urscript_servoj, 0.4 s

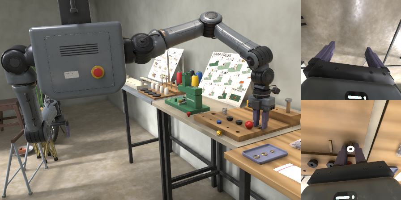R joints 143 70 70 93 58 14 -19, -137 -699 830, 0 0 -100, -88 -48 0, 26. L joints 7 0 -4 95 3 -101 2, 469 220 673, 0 0 -100, 0 100 0, 94. Torso joints 331. Base. Camera -1126 -71 1268, 95 -16 -26, -19 -98 -7
servoj([2.4921, 1.2177, 1.2208, 1.6300, 1.0196, 0.2502, -0.3332]) # right
rq_move(184) # right
servoj([0.1138, 0.0008, -0.0758, 1.6564, 0.0471, -1.7699, 0.0290]) # left
rq_move(0) # left
set_torso([0.331])
set_base([0.000, 0.000, 0.0000])

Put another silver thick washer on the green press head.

servoj([2.4903, 1.2098, 1.2177, 1.6357, 1.0243, 0.2533, -0.3329]) # right
rq_move(255) # right
set_base([0.000, 0.000, -0.0001])
